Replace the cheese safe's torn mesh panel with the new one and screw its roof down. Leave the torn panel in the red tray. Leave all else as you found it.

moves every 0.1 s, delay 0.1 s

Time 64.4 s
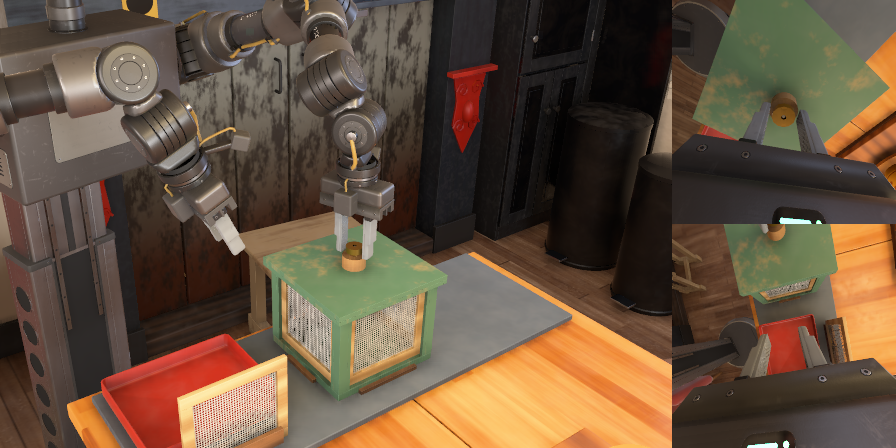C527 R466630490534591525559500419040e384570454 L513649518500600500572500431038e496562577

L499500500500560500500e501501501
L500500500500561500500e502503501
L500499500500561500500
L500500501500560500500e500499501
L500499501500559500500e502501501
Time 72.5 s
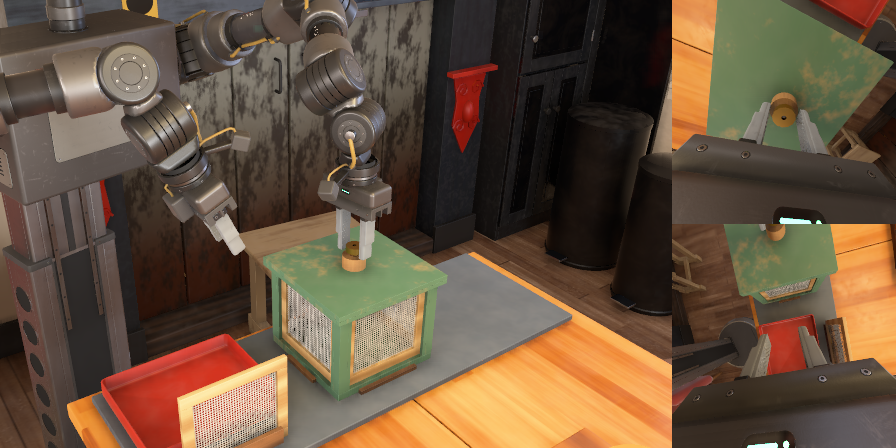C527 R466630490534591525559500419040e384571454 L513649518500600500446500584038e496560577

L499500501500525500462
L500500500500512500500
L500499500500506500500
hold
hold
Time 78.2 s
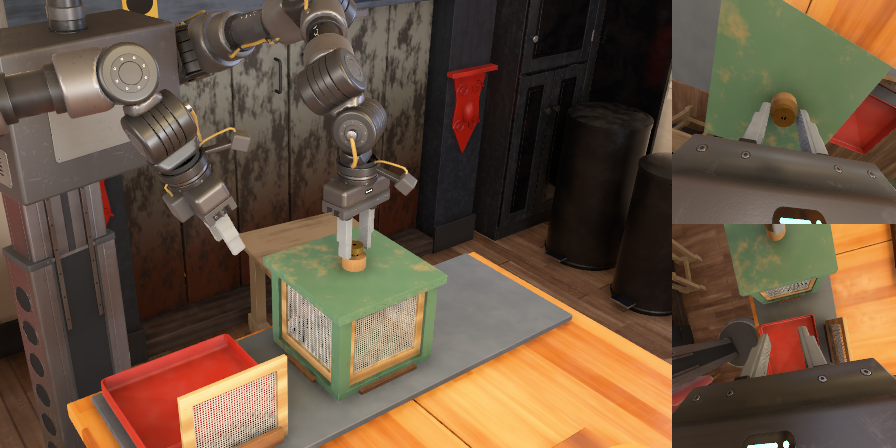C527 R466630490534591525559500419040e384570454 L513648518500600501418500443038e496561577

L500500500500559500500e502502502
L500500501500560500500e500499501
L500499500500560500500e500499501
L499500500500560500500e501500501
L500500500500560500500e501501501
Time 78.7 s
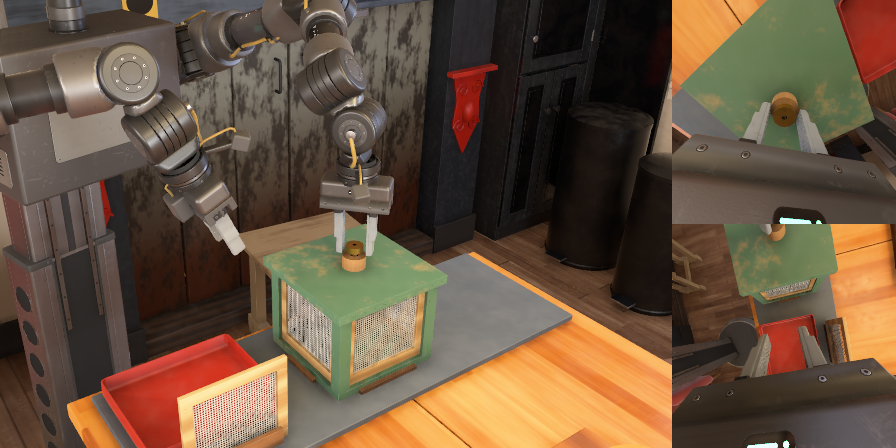C527 R466630490534591525559500419040e384570454 L513648518500600500408500540038e496561577

L500500500500560500500
L500500500500557500500
L500499500500542500500
L500499501500526500462
L500500501500513500500
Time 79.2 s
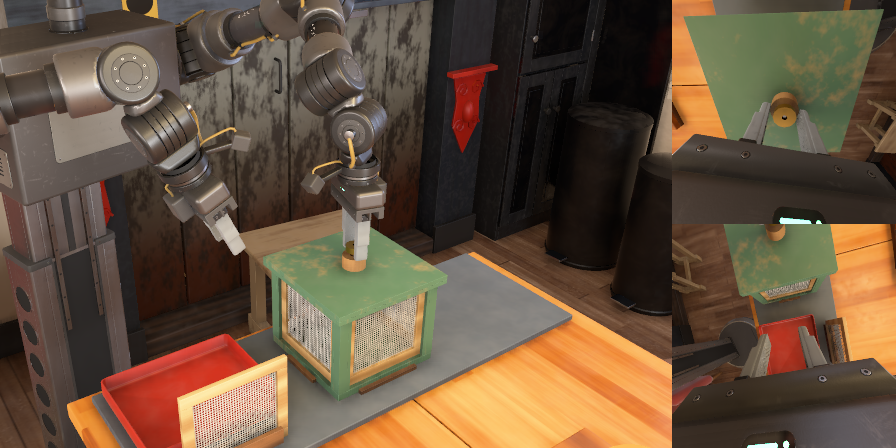C527 R466630490534591525559500419040e384570455 L513648518500600500473500596038e494558577

L500500500500506500500
hold
hold
L500500500
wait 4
L500500500500477500500
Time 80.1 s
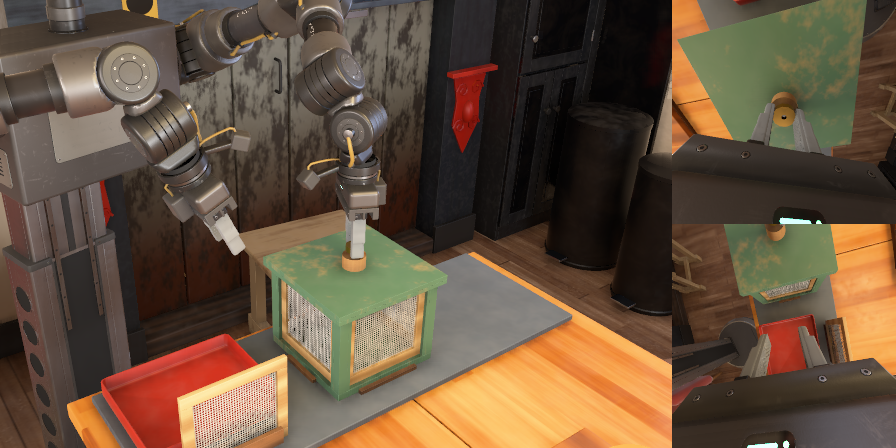C527 R466630490534591525559500419040e384571455 L513648518500600500481500598027e494558577

L500500500500454500500
L500500500500440500500
L500500500500439500500
L500500500500438500500
L500500500500439500500
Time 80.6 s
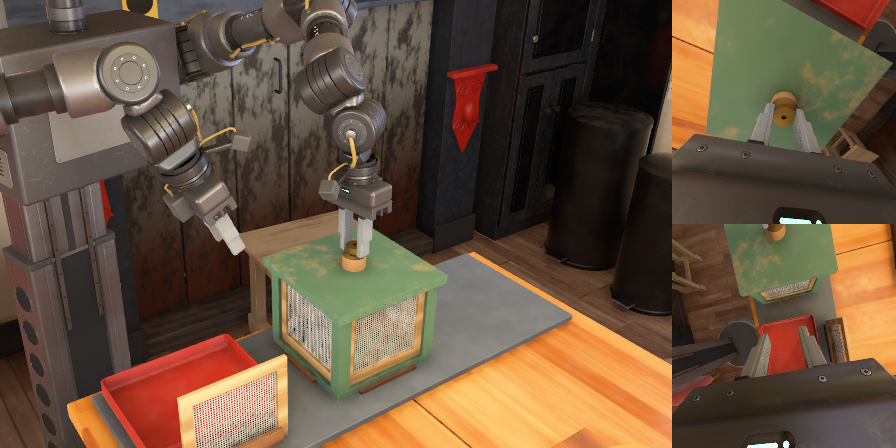C527 R466630490534591525559500419040e384571454 L513648518500600500416500554027e498563577

L500500500500439500500e504508500
L500500500500439500500e501502500
L500500500500439500500e500500500
L500500500500440500500e500501500
L500500500500440500500e500500501
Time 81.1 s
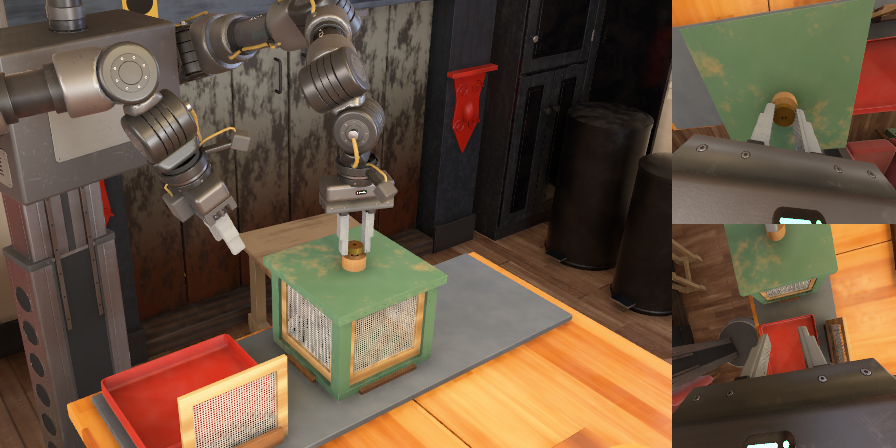C527 R466630490534591525559500419040e384570454 L513648518500600500411500454027e498565577

L500500500500439500500e500499501
L500500500500440500500e499498500
L500500500500439500500
L500500500500440500500e501501501
L500500500500439500500e500499501
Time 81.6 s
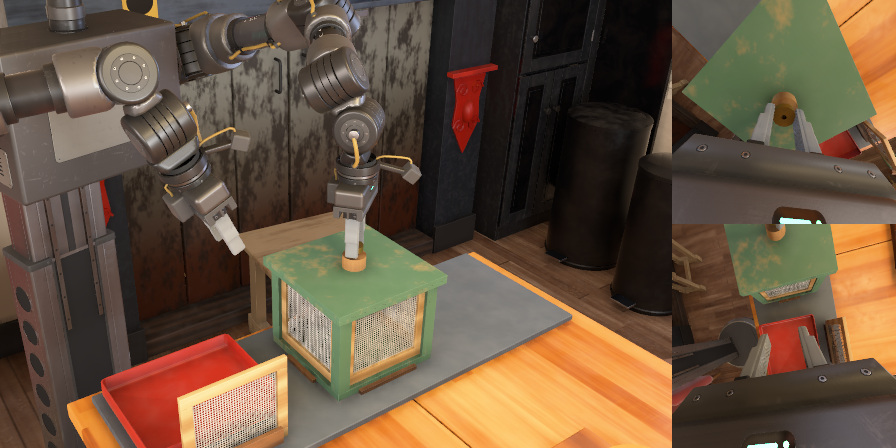C527 R466630490534591525559500419040e384570454 L513648518500600500494500400027e499566577

L500500500500439500500e499498500
L500500500500438500500e500500501
L500500500500439500500e500499501
L500500500500440500500e501501500
L500500500500440500500e501501500
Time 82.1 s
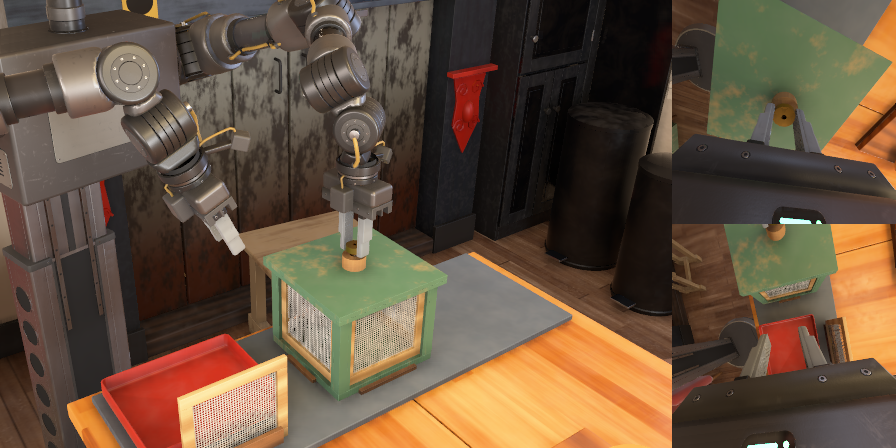C527 R466630490534591525559500419040e384570454 L513648518500600500583500445027e499565577

L500500500500439500500e500500500
L500500500500438500500e500499501
L500500500500439500500e500500499
L500500500500440500500e500500499
L500500500500442500500
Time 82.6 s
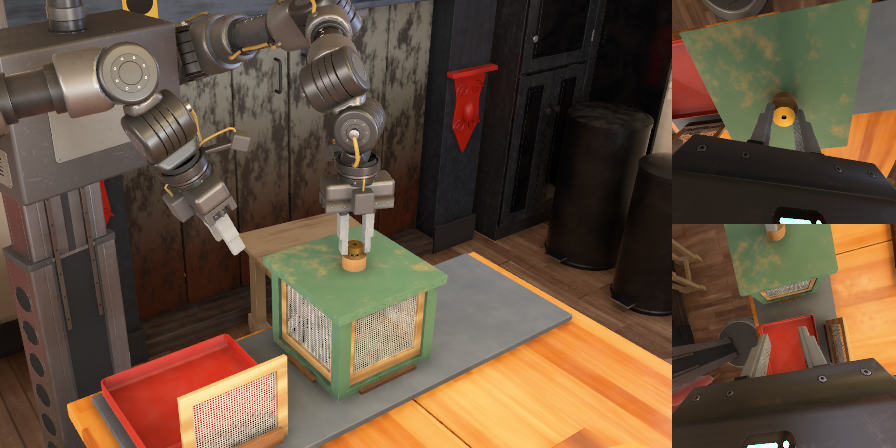C527 R466630490534591525559500419040e384570454 L513648518500600500590500544027e499565578

L500500500500459500500
L500500500500478500511
L500500500500494500500
L500500500500505500500
L500500500500526500500e496492499
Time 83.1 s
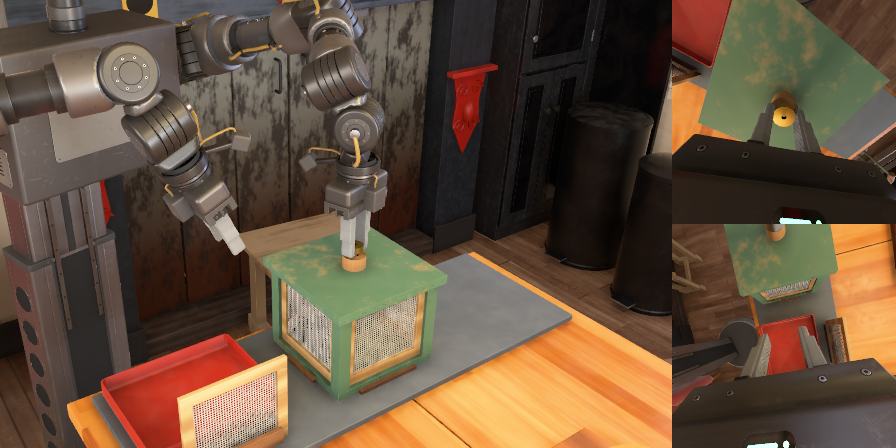C527 R466630490534591525559500419040e384570454 L513648518500600500559500581036e500567578

L500500500500546500500
L500499500500557500500
L499500500500560500500
L500499500500560500500
L500500501500560500500
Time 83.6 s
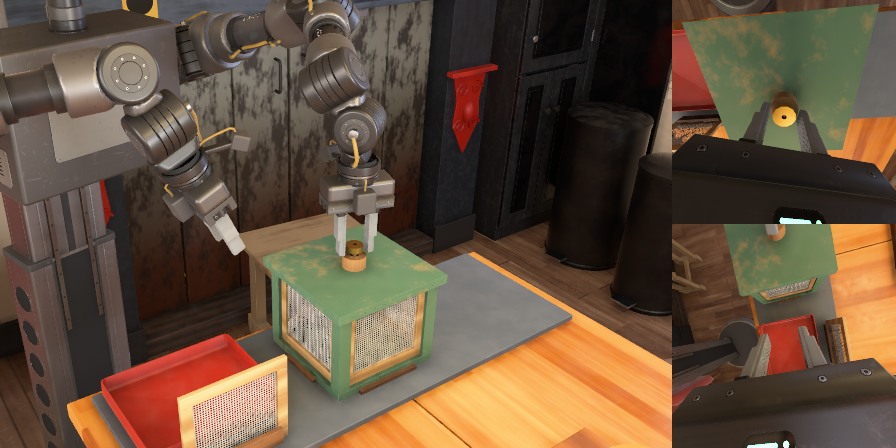C527 R466630490534591525559500419040e384570454 L513648518500600500599500511038e497562577

L500500501500559500500e498496500
L500500500500560500500e500501500
L500500500500560500500e501503500
L500500500500560500500e500501500
L500500500500560500500e500499501
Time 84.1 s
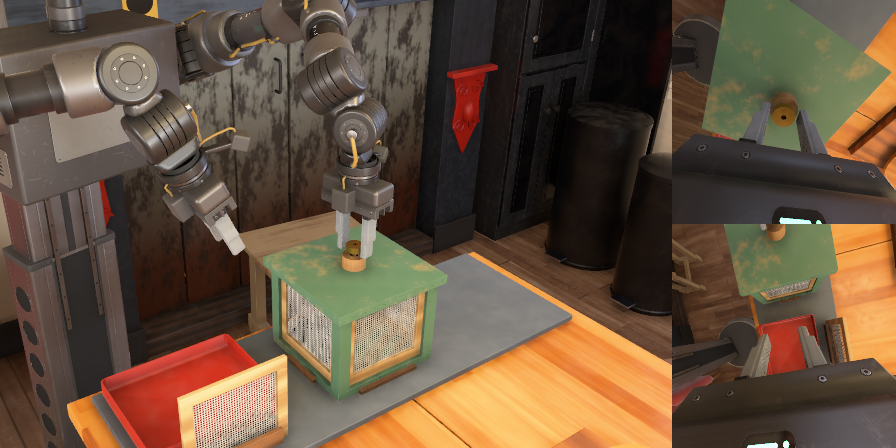C527 R466630490534591525559500419040e384571454 L513648518500600500561501421038e496561577

L500500500500560500500e500499501
L500499500500560500500e500500501
L500500500500560500500e500500501
L500500500499560500500e500499501
L500500500499560500500e501499501
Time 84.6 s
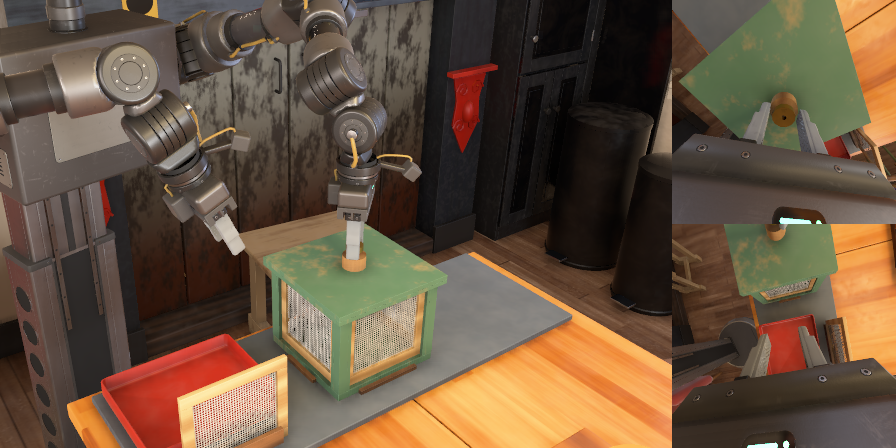C527 R466630490534591525559500419040e384570454 L513648518500600500464500407038e496561577

L500499500500559500500e501501501
L500499500500559499500e500500500
L500500500500560500500e500501500
L500500501500560500500e500499501
L499500500500560500500e501500501
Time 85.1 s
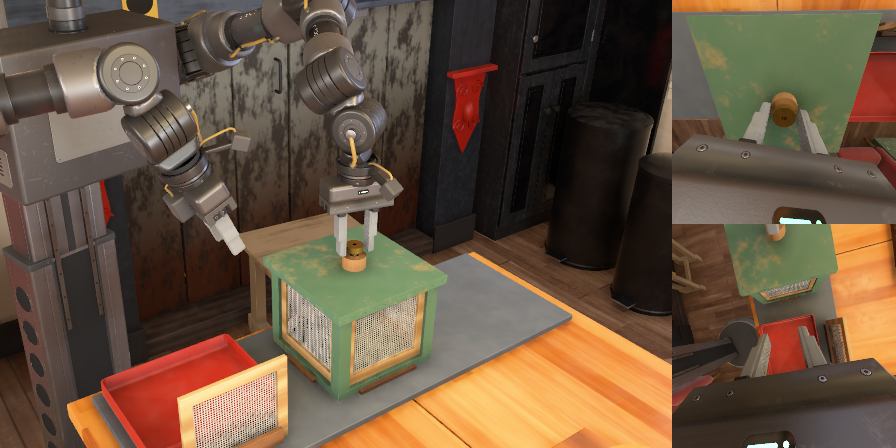C527 R466630490534591525559500419040e384570454 L513648518500600500402500482038e496561577

L500500500500560500500e500499501
L500500500500560500500e500500500
L500500500500559500500e500500500
L499500500500560500500
L500500500500557500500
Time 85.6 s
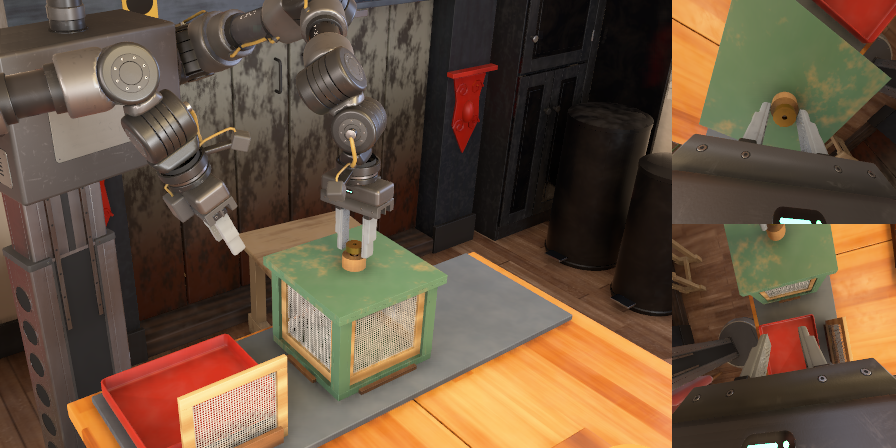C527 R466630490534591525559500419040e384570454 L513648518500600500434500575038e496560577

L500499501500543500500
L500499501500526500462
L500500501500512500500
L500500500500505500500
L500500500500502500500
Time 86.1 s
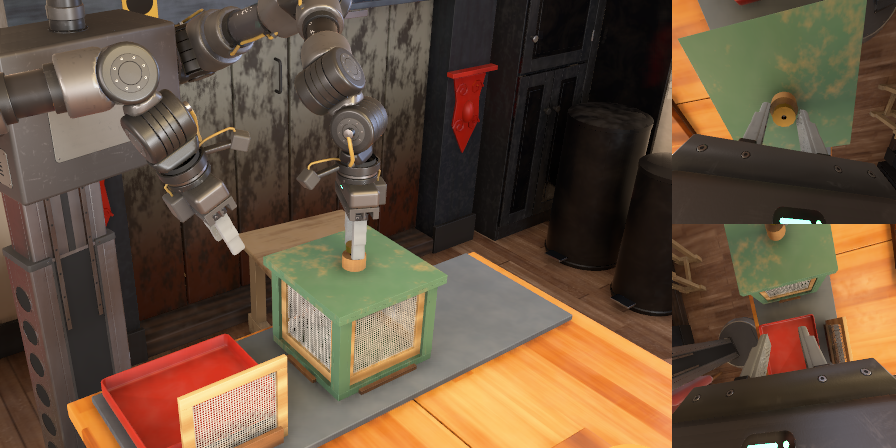C527 R466630490534591525559500419040e384570454 L513648518500600500482500598028e494557577

hold
hold
hold
hold
L500500500500478500500
L500500500500457500500
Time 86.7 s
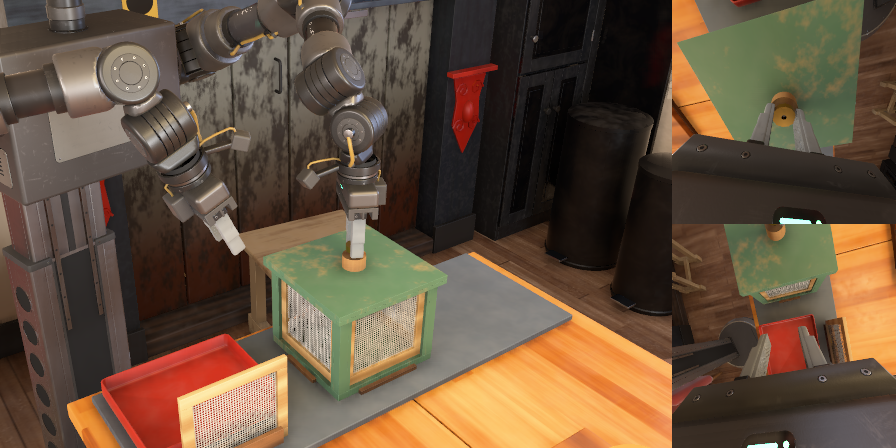C527 R466630490534591525559500419040e384570454 L513648518500600500474500597027e494558577

L500500500500445500500
L500500500500444500500
L500500500500444500500
L500500500500444500500
L500500500500443500500
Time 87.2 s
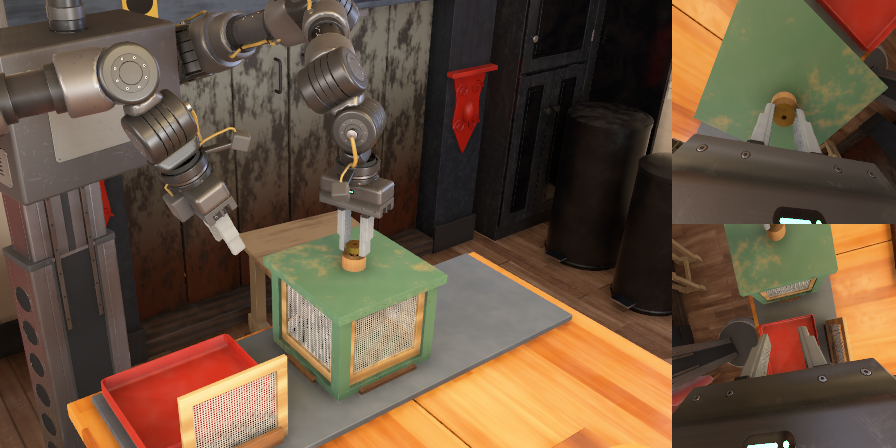C527 R466630490534591525559500419040e384570454 L513648518500600500406500535027e498564578

L500500500500443500500e502505500
L500500500500443500500e500501500
L500500500500444500500e499499500
L500500500500444500500e500500500
L500500500500443500500e499498500
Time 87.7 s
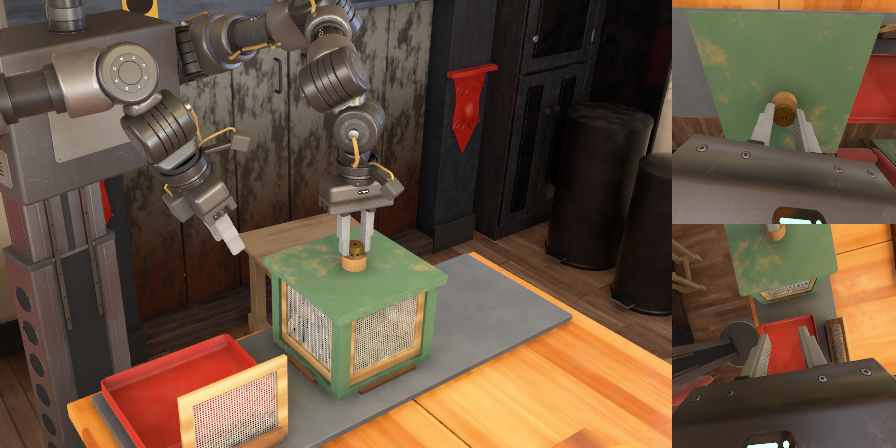C527 R466630490534591525559500419040e384571454 L513648518500600500418500443027e499565578

L500500500500443500500e500499500
L500500500500444500500
L500500500500444500500e500501500
L500500500500444500500e498498500
L500500500500444500500
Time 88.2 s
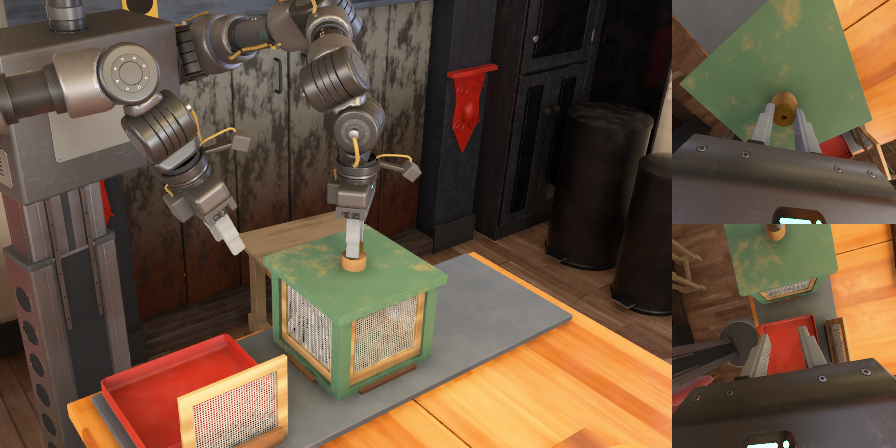C527 R466630490534591525559500419040e384571454 L513648518500600500500500400027e498565577

L500500500500444500500e500500500
L500500500500444500500e499497500
L500500500500444500500
L500500500500443500500e500500500
L500499500500447500500e499498500
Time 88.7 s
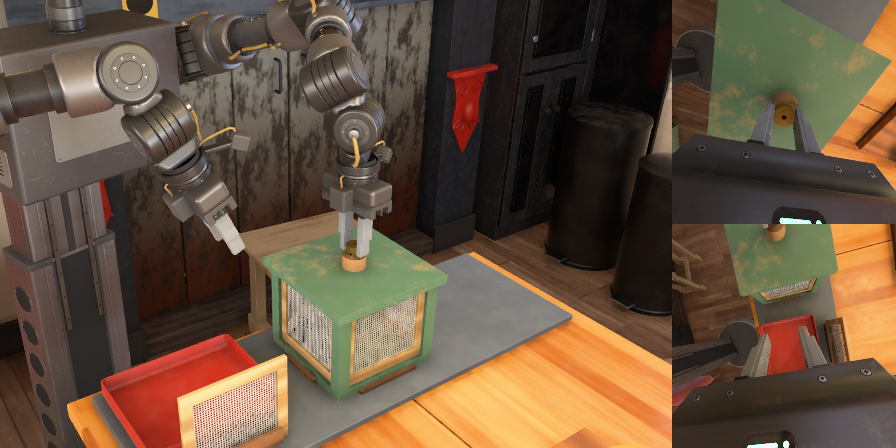C527 R466630490534591525559500419040e384570454 L513648518500600500582500443027e499566577

L500498500500465500500
L500497500500485500500e498495500
hold
L500498500
hold
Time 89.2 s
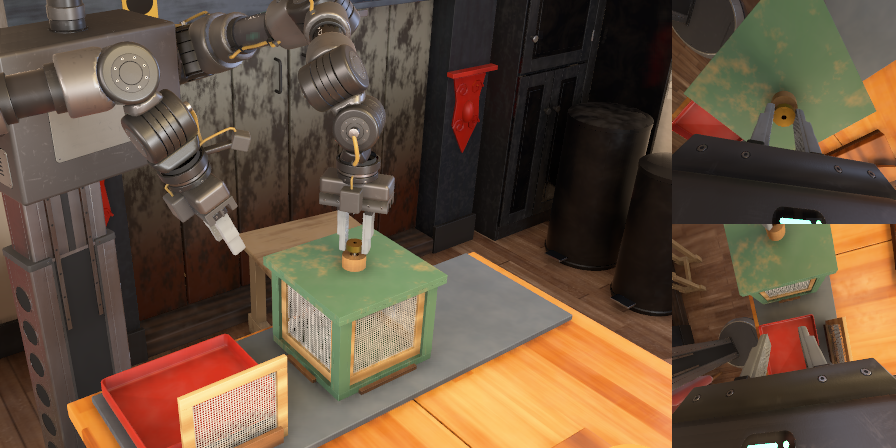C527 R466630490534591525559500419040e384570454 L513647518500600500596500471027e498564577

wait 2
L500496501
L500491501
L500484501
L501479502
L508481507500503500500
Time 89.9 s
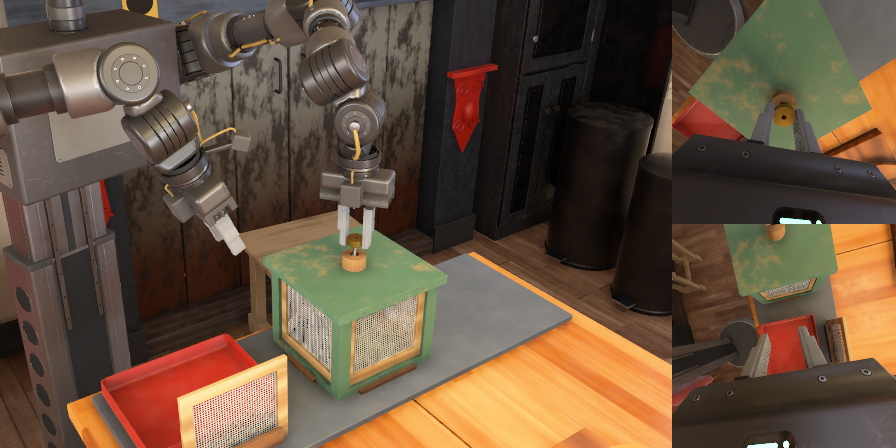C527 R466630490534591525559500419040e384570454 L513643518500600500596500471027e497561578

L518487515500506500500
L530496525500510500500
L539501532500512500500
L542506535500514500500e517498525
L542509534500514500500e515500524
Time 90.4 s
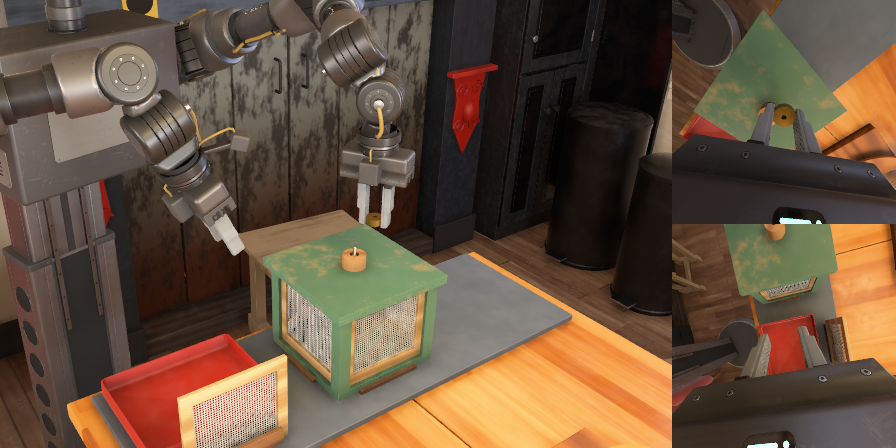C527 R466630490534591525559500419040e384570454 L525639529500600500591500458027e503558588

L537516531500514500500e517508521
L534523529500514500500e519517518
L531533526500515499500e520524515
L530540524500515499500e519529514
L527544522500514500500e518534511
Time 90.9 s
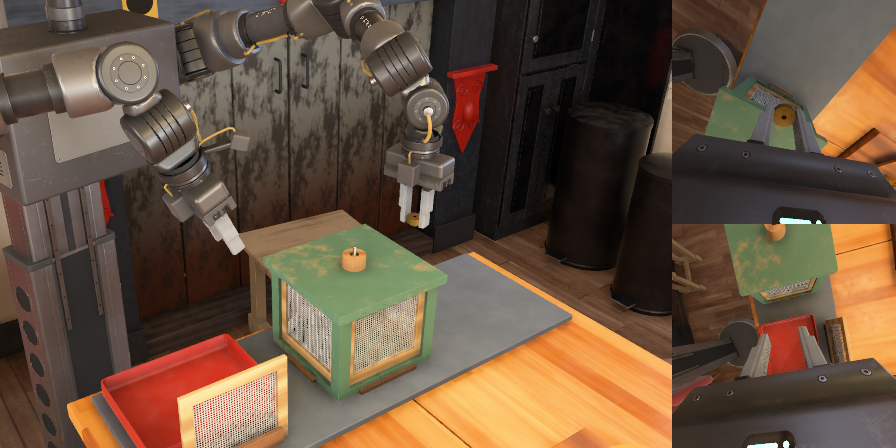C527 R466630490534591525559500419040e384570454 L542651544500600500577500436027e511567597

L526545521500514500500e516537510
L523545519500514499500e513536507
L520546517500514499500e511539506
L515549513500514499500e508540503
L511551509500514500500e506539499
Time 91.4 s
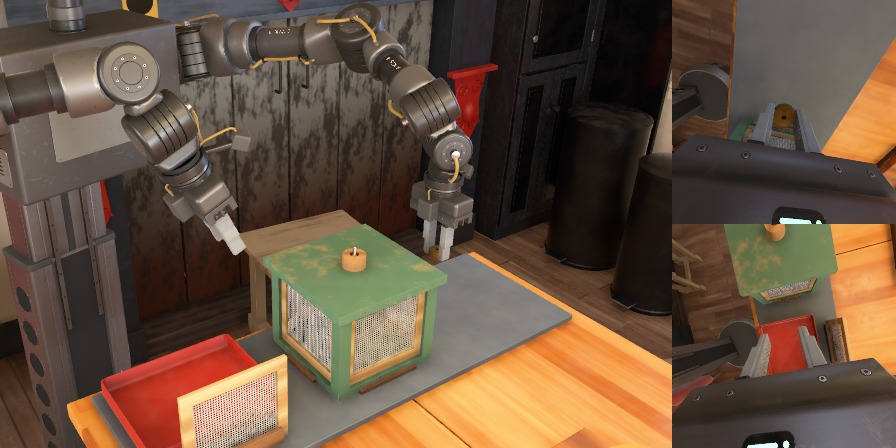C527 R466630490534591525559500419040e384570454 L554673554500600500559501420027e517586600

L507551505500514500500e502539495
L503546502500512499500e499534494
L501535501500508499500
L500521500
L500512501
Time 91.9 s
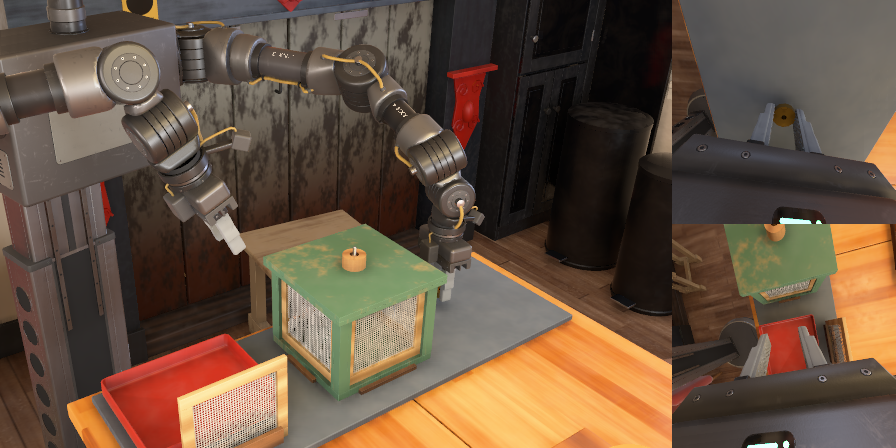C527 R466630490534591525559500419040e384570454 L557695556500600501543501410027e517601597

L500506500
hold
hold
L499501500500501500512
hold
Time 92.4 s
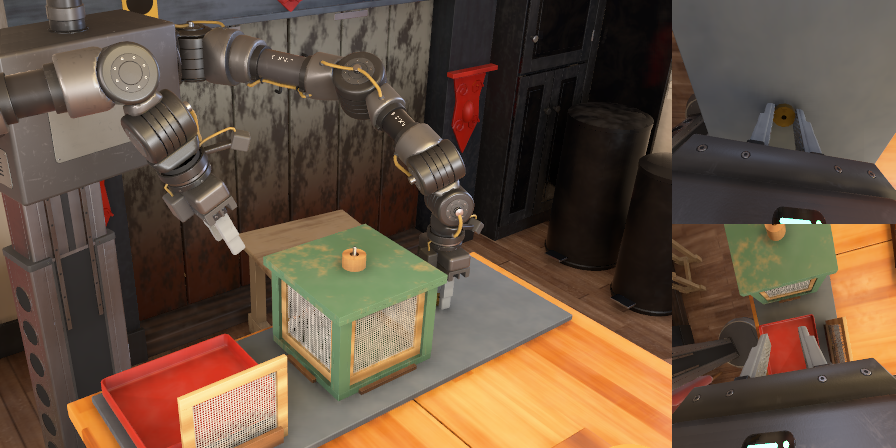C527 R466630490534591525559500419040e384570454 L557698556500600500543500410027e517602597

hold
L500500500
L500498500500500500516
L500491500
L500483500500501500500
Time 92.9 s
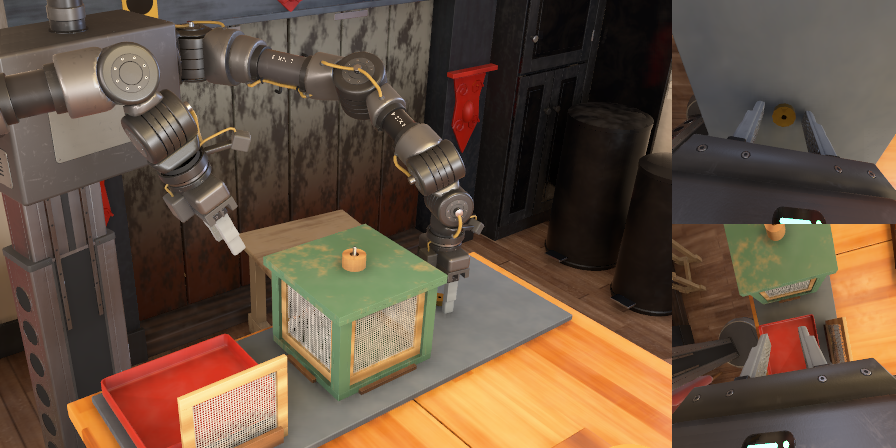C527 R466630490534591525559500419040e384571454 L556697556500600500542500409055e517601597

L500474499499505499500
L500468499498511497500
L500463499498516496500
L499462498498518495500e505473518
L498463497498519495500e504475518
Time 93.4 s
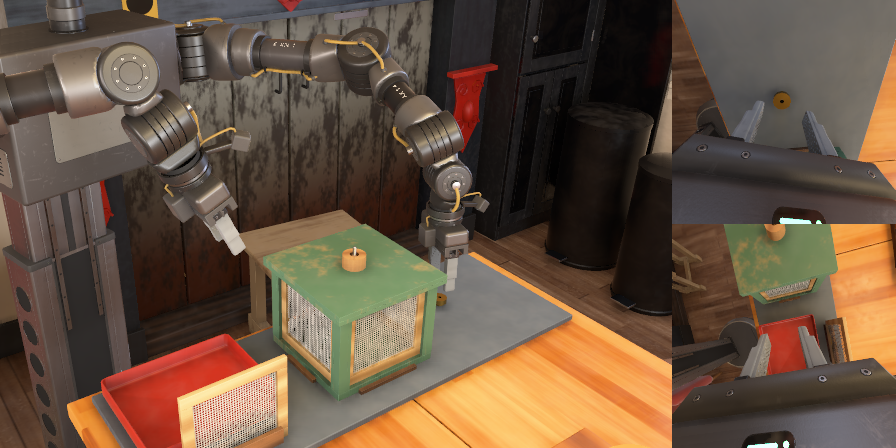C527 R466630490534591525559500419040e384571454 L556681555505600497524496403055e519589604

L496464495498519495500
L493466492498519495500
L489468489498519495500
L486470486497519495500
L483471484497519495500
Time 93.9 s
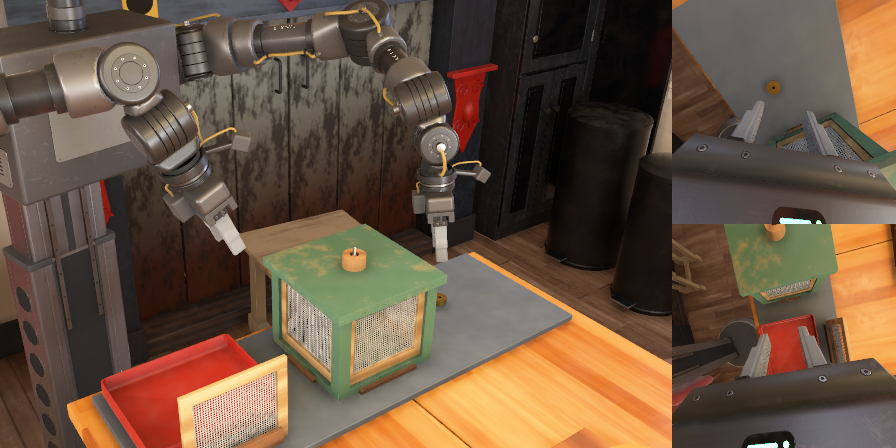C527 R466630490534591525559500419040e384570454 L553665551513599491490492401055e519577610

L482472484498519495500
L482471484498519495500
L481471483498519495500
L481472483498519495500
L480474482498520495500
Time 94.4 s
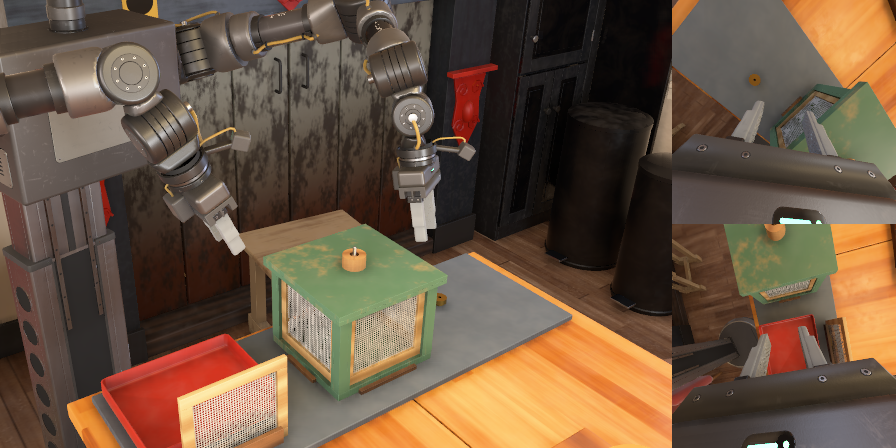C527 R466630490534591525559500419040e384570454 L544651542517597482458491410055e517567612

L479478482497520495500
L476484481497519495500e494486499
L474490479498519495500e493488495
L472496478498519495500
L471500477498519495500
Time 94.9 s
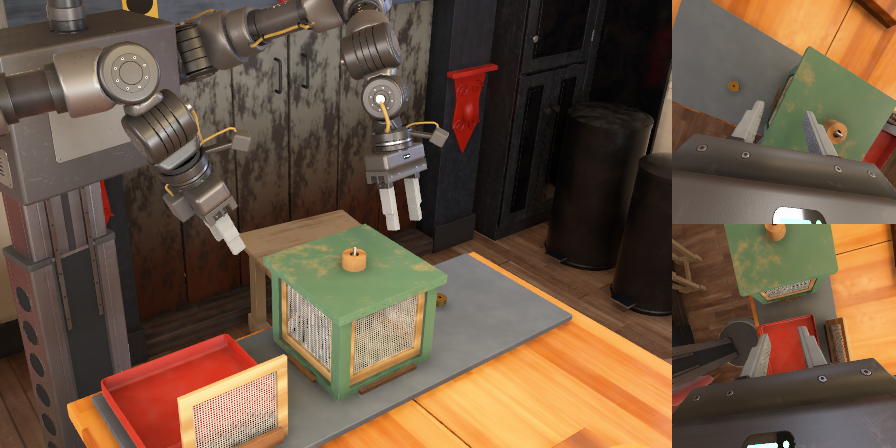C527 R466630490534591525559500419040e384571455 L532644532518594473430493429055e514561610

L470502477497519495500
L470503477497519495500
L470502478497519495500
L471503479498518495500
L476507482498514496500
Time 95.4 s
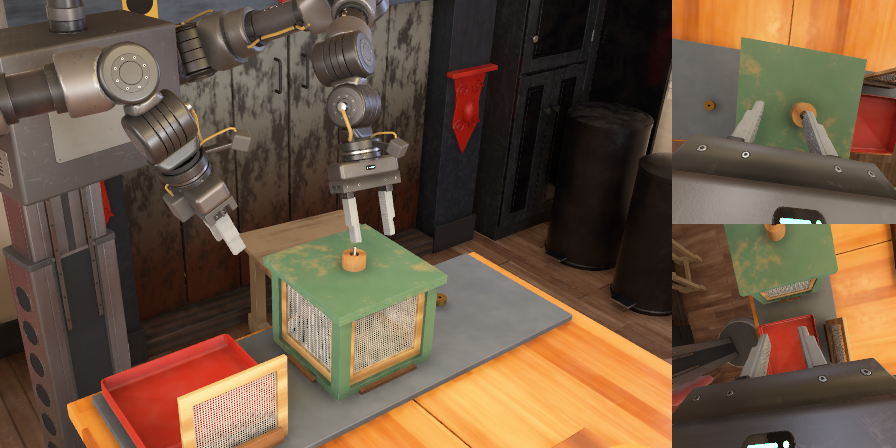C527 R466630490534591525559500419040e384571455 L518645521516592463411498455055e512561604

L482512487499510497500
L491517494499506499500
L497519498e502509495
L501516500
L500511500
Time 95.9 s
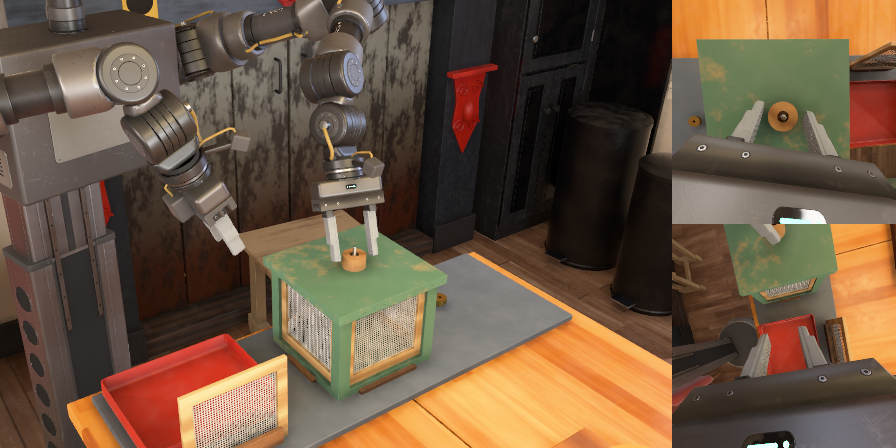C527 R466630490534591525559500419040e384570454 L513652517515591461406500465055e512565600

L499505500
hold
hold
L501500501500500500460
L501500501500500500460
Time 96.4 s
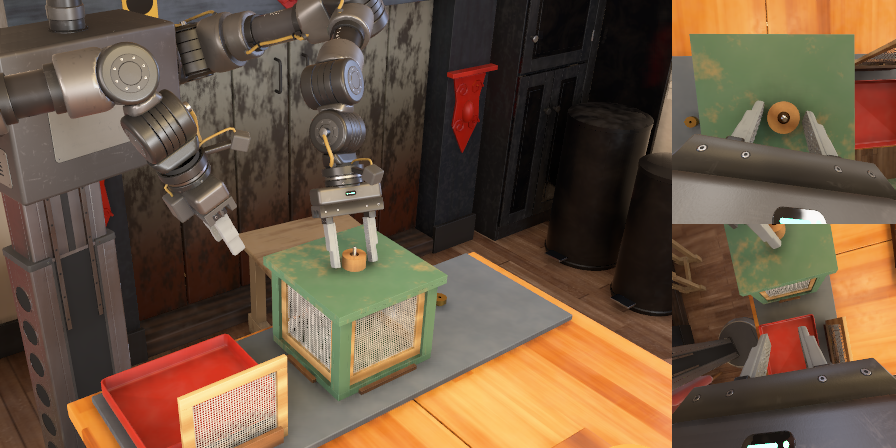C527 R466630490534591525559500419040e384570454 L513654517515591460406500465055e513566600

L500500500500500500460
hold
L499499500500500499460
L500499500
hold
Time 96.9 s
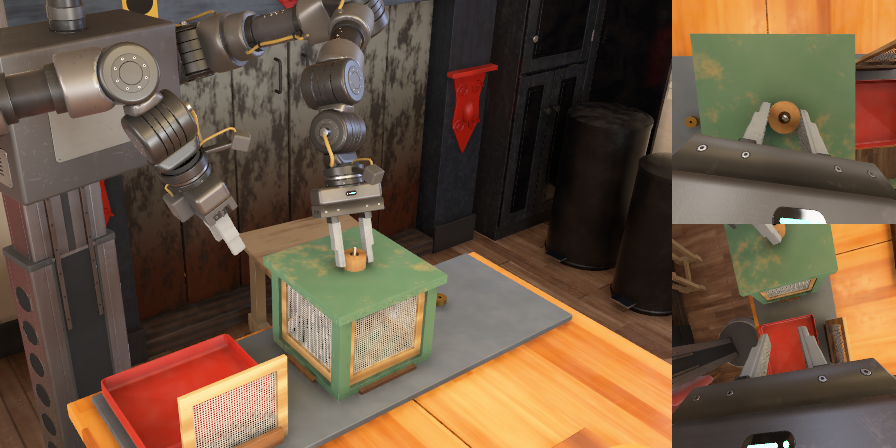C527 R466630490534591525559500419040e384570454 L513654517515591460406500465038e513566600

L500500500
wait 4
L500496500
L500491500
L500483500
L499476500
L499471500
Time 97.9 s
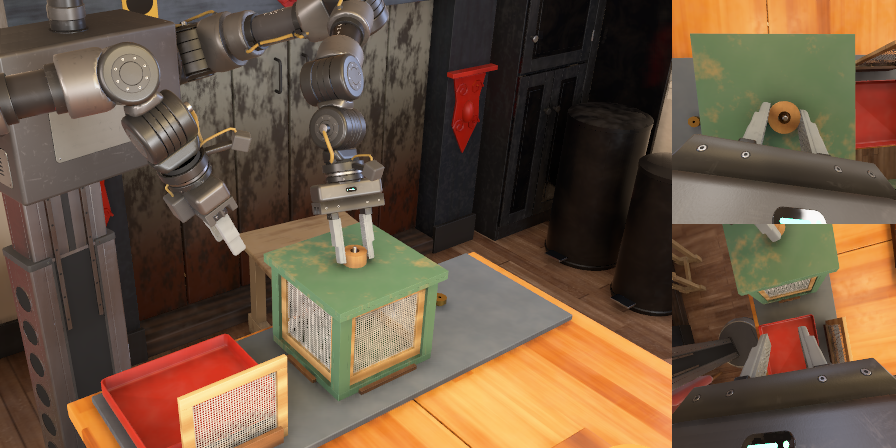C527 R466630490534591525559500419040e384570454 L513650517515591461406500465038e512563601

L501469501
R501499502 L505473505
R503499505 L512477509
R509498513 L524487520
R516498521 L535494528e510499531
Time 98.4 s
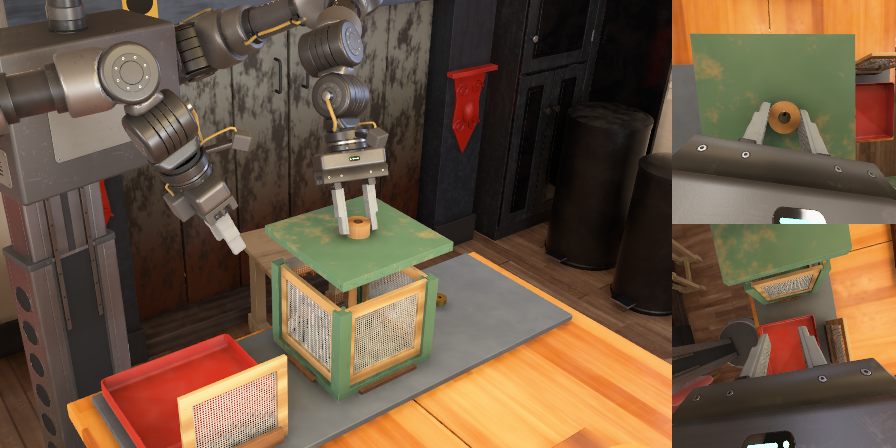C527 R467630491534591525559500419040e385570455 L516637519515591461406501465038e511557607

R524497530 L542500535e512503536
R529496536 L544501536e511504536
R531495540 L543501536
R532495541 L543500535500499500500
R531495541 L542500535
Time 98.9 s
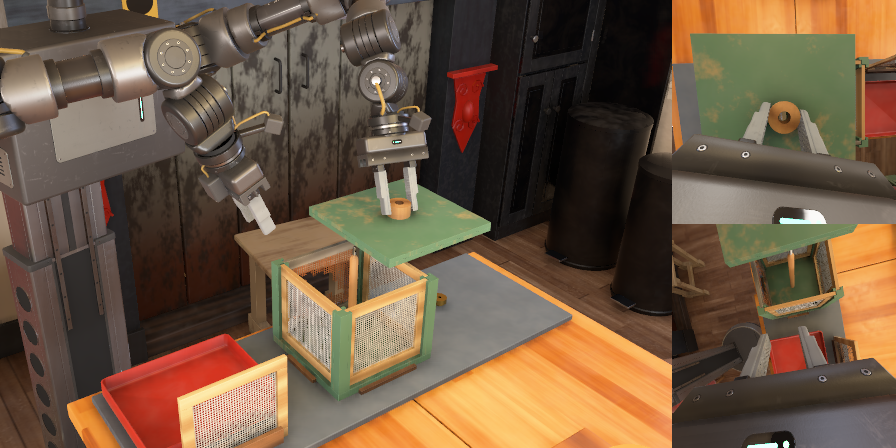C527 R479628507534591525559500419040e401568467 L536637536515591460406500465038e516559625

R531495541 L542500535
R532495541 L542501535e507513527
R532495541 L540501534
R531495539 L535501529
R528495536 L527499522
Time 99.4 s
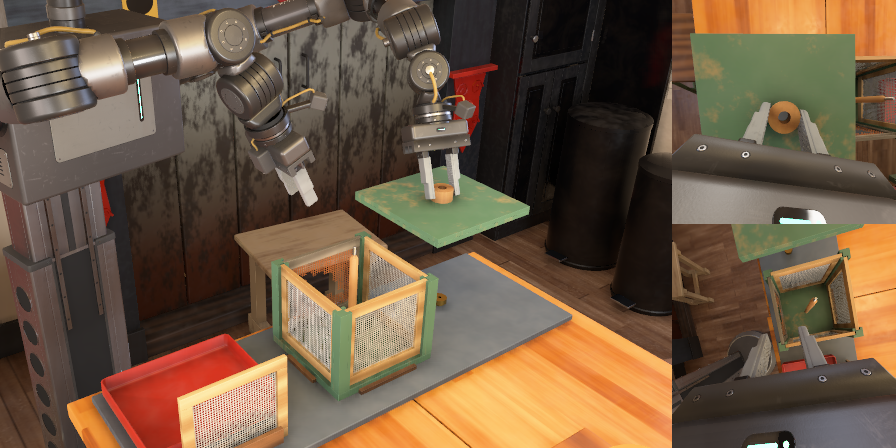C527 R495626528534591525559500419040e417565485 L556638554515591460407500464038e519565637

R520496526 L515499512
R512497516 L506499505
R505498507
hold
R499500499
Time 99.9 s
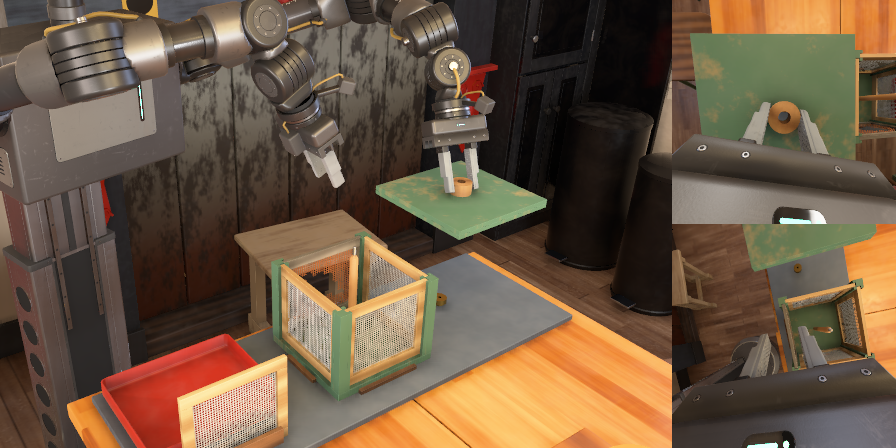C527 R502624538534591525559500419040e423564495 L562639558515591461407500464038e519565639

hold
hold
hold
hold
hold
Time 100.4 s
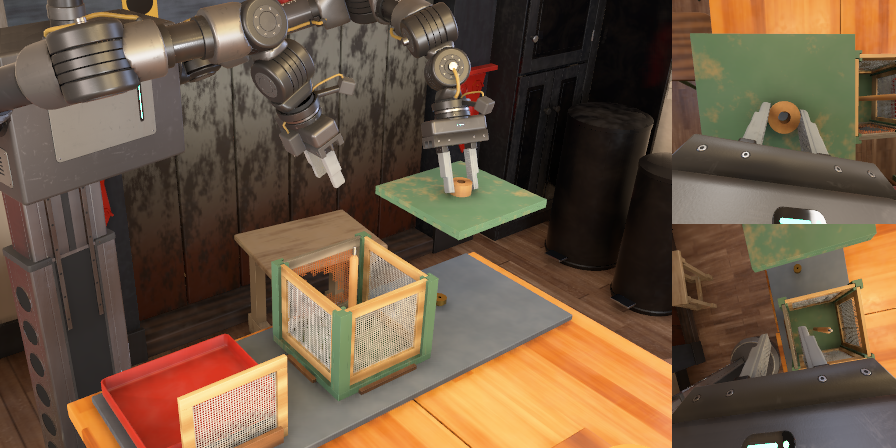C527 R502625538534591525559500419040e423565494 L562638558515591461407500464038e519565639

hold
hold
R499499500 L499498500
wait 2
R498506500500500500490
R498515500
R498529499
R498541499
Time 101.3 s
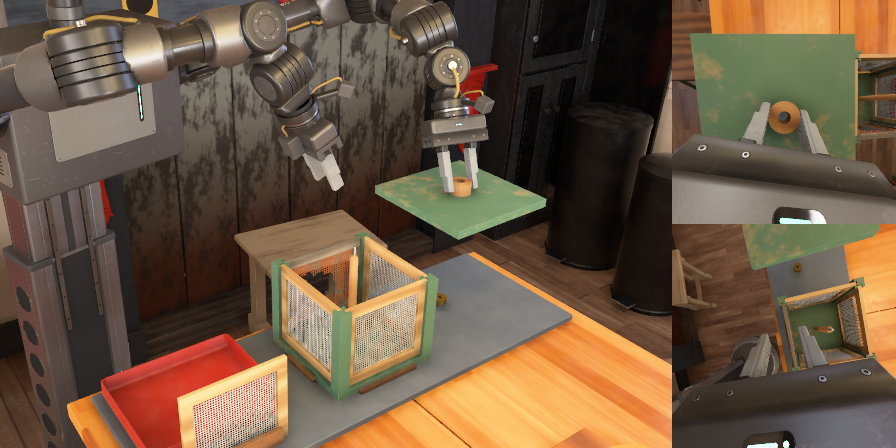C527 R502628538534591525559500419031e423568493 L562638558515591461407500464038e519565639

R498549499
R497553498 L499499500
R497549498
R497544499
R498534500
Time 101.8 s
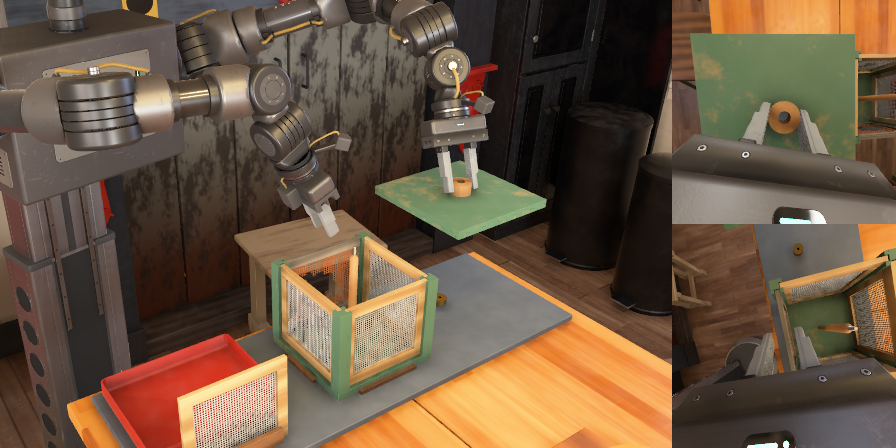C527 R501652537534591525559500419030e425584489 L562638558515591461407500464038e519565639

R499527500
R500517500
R500511500
R499505500
hold
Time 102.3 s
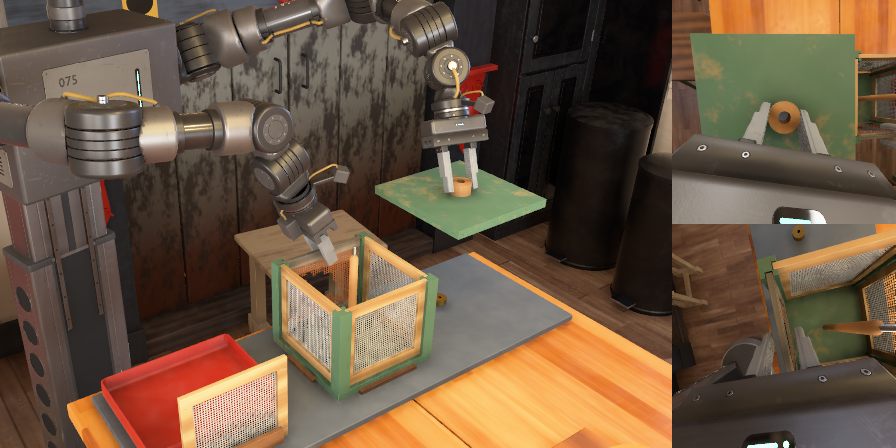C527 R501663537534591525559500419030e425590488 L562638558515591461407500464038e519565639

hold
R499499500500501500470
hold
hold
hold
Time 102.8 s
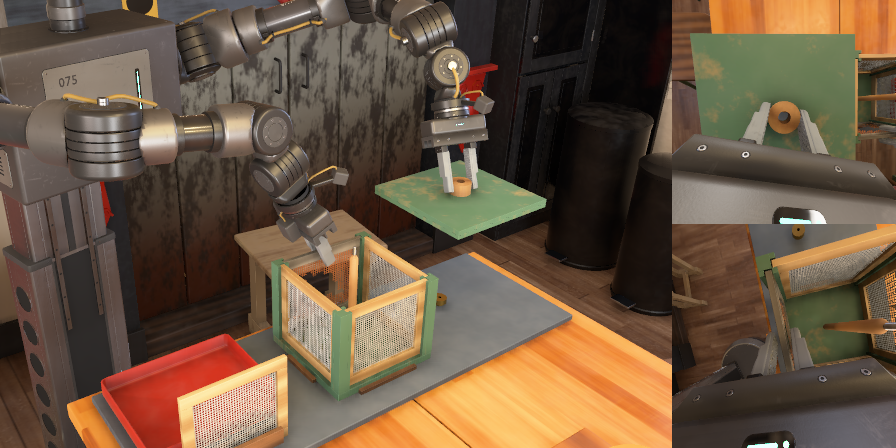C527 R501663537534591524558500419008e425590488 L562638558515591461407500464038e519565639

hold
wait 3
R500496500
R500491500
R500481500
R499473500
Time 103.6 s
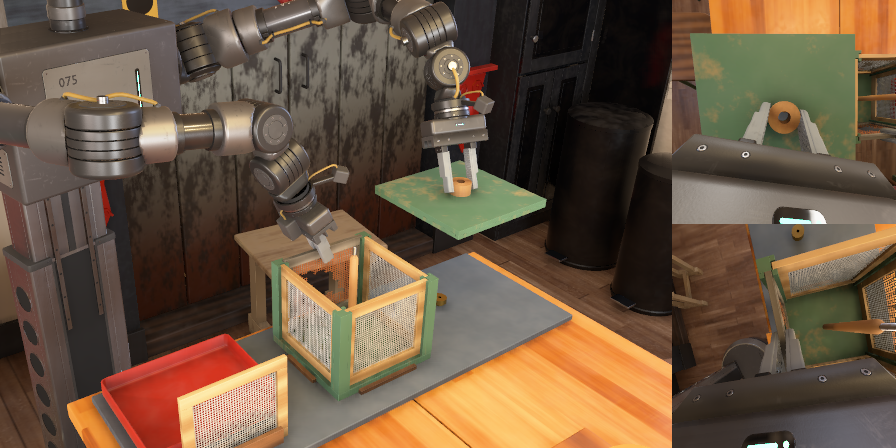C527 R501661537534591524558500419007e425587488 L562638558515591461407500464038e519565639

R499465500
R499460500
R499457500
R500457500
R500459501
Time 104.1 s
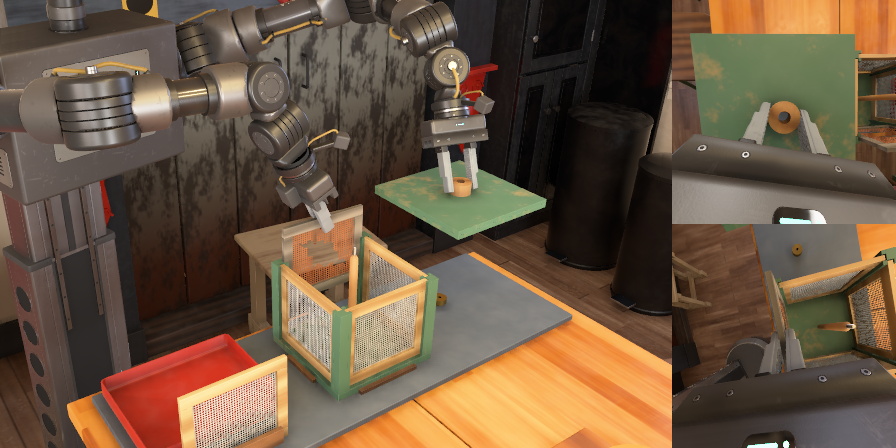C527 R501643537534591524558500419007e424575489 L562638558515591461407500464038e519565639

R499461501
R499464500
R499467499
R497471496
R492476492
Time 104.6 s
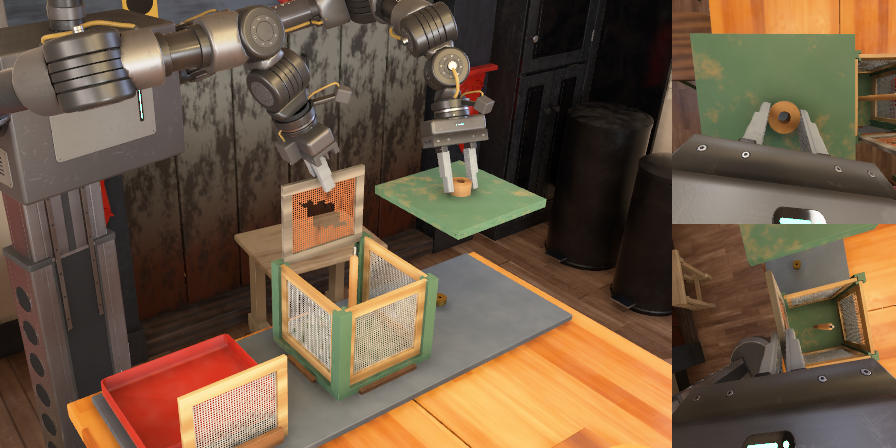C527 R501625537534591524558500419007e421564493 L562638558515591461407500464038e519565639

R484484481
R475492471
R468499461
R464502456
R462503455
